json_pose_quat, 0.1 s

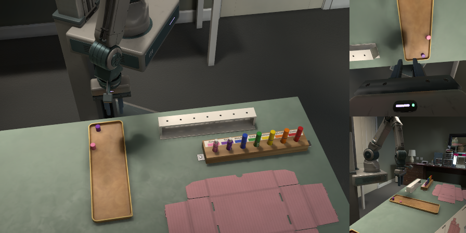R 174 -352 121, 1 0 -100, -86 -50 -1, 28. Base. Camera 659 -1085 1091, -24 61 -76, 93 37 0
{"arm": {"position": [0.174, -0.352, 0.121], "rotation": [0.003, -0.867, 0.499, -0.002], "gripper": 0.028}, "base": [0.000, 0.000, 0.000]}

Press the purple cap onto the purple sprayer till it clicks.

{"arm": {"position": [0.126, -0.360, 0.101], "rotation": [0.001, -0.867, 0.499, -0.001]}}
